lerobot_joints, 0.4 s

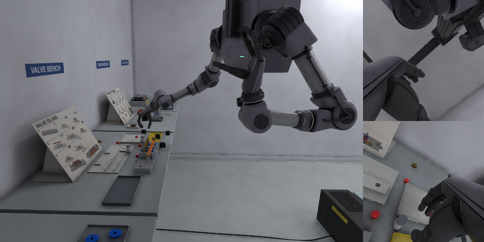R joints -20 51 83 25 -35 46, 365 -639 112, 0 0 -100, 84 -54 0, 35, tips 15 22 124, 23 72 125, 5 72 125, -11 40 66, -27 38 60. L joints -40 11 137 7 69 5, 244 278 573, 76 -17 62, 61 -13 -78, 96, tips 15 12 123, 26 -105 124, 5 -106 125, -16 -106 122, -40 -102 103. Torso joints 668. Base. Camera 576 963 545, -26 -93 -24, -96 27 1
{"right_j1.pos": -20.2, "right_j2.pos": 50.6, "right_j3.pos": 83.3, "right_j4.pos": 24.7, "right_j5.pos": -34.9, "right_j6.pos": 45.6, "right_grip.pos": 36, "right_thumb_x.pos": 15.3, "right_thumb_y.pos": 22.2, "right_thumb_z.pos": 124.3, "right_index_x.pos": 22.7, "right_index_y.pos": 71.7, "right_index_z.pos": 125.0, "right_middle_x.pos": 5.0, "right_middle_y.pos": 71.8, "right_middle_z.pos": 125.1, "right_ring_x.pos": -11.3, "right_ring_y.pos": 40.3, "right_ring_z.pos": 65.7, "right_little_x.pos": -27.1, "right_little_y.pos": 37.9, "right_little_z.pos": 59.7, "left_j1.pos": -40.2, "left_j2.pos": 11.4, "left_j3.pos": 137.4, "left_j4.pos": 7.4, "left_j5.pos": 68.8, "left_j6.pos": 4.5, "left_grip.pos": 100, "left_thumb_x.pos": 15.0, "left_thumb_y.pos": 12.0, "left_thumb_z.pos": 123.1, "left_index_x.pos": 25.9, "left_index_y.pos": -105.5, "left_index_z.pos": 124.4, "left_middle_x.pos": 5.0, "left_middle_y.pos": -106.2, "left_middle_z.pos": 125.3, "left_ring_x.pos": -16.1, "left_ring_y.pos": -106.3, "left_ring_z.pos": 121.7, "left_little_x.pos": -39.7, "left_little_y.pos": -102.1, "left_little_z.pos": 103.2, "t1.pos": 668.2, "forward.pos": 0.0, "left.pos": 0.0, "turn_left.pos": 0.0}

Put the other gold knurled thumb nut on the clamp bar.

{"right_j1.pos": -20.1, "right_j2.pos": 50.6, "right_j3.pos": 83.2, "right_j4.pos": 24.8, "right_j5.pos": -35.0, "right_j6.pos": 45.5, "right_grip.pos": 36, "right_thumb_x.pos": 15.5, "right_thumb_y.pos": 21.5, "right_thumb_z.pos": 124.2, "right_index_x.pos": 22.6, "right_index_y.pos": 71.9, "right_index_z.pos": 125.0, "right_middle_x.pos": 5.0, "right_middle_y.pos": 71.7, "right_middle_z.pos": 125.2, "right_ring_x.pos": -11.7, "right_ring_y.pos": 40.3, "right_ring_z.pos": 65.8, "right_little_x.pos": -27.4, "right_little_y.pos": 38.0, "right_little_z.pos": 59.9, "left_j1.pos": -40.1, "left_j2.pos": 11.3, "left_j3.pos": 137.4, "left_j4.pos": 7.3, "left_j5.pos": 68.8, "left_j6.pos": 4.6, "left_grip.pos": 100, "left_thumb_x.pos": 15.0, "left_thumb_y.pos": 11.9, "left_thumb_z.pos": 123.1, "left_index_x.pos": 25.9, "left_index_y.pos": -105.4, "left_index_z.pos": 124.4, "left_middle_x.pos": 5.0, "left_middle_y.pos": -106.2, "left_middle_z.pos": 125.3, "left_ring_x.pos": -16.1, "left_ring_y.pos": -106.3, "left_ring_z.pos": 121.7, "left_little_x.pos": -39.7, "left_little_y.pos": -102.0, "left_little_z.pos": 103.2, "t1.pos": 668.2, "forward.pos": 103.9, "left.pos": -27.9, "turn_left.pos": -0.1}
